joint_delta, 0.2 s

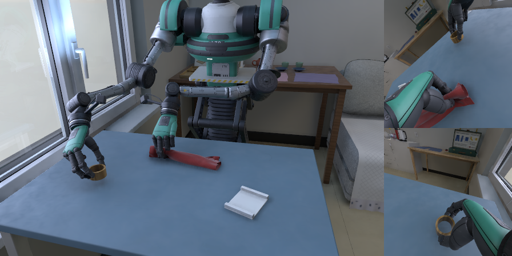R joints 48 13 1 48 42 -58 -9, 685 -238 49, 1 48 -88, 100 -1 1, 45, tips 15 15 124, 24 75 125, 6 75 125, -10 42 56, -22 42 51. L joints 47 1 -69 79 4 -82 70, 491 -107 16, -1 1 -100, -100 -4 1, 2, tips 14 -33 126, 24 -50 126, 6 -50 126, -10 -43 56, -22 -42 51. Torso joints 264. Base. Camera 1291 264 478, -88 -29 -39, -30 95 -3

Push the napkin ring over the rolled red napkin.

R478506507573489455565485t501518497i499491498m500490497r500500500l500500500 L498504502502501506501498t502482494i499503498m499507496r500500500l500500500 B500500500
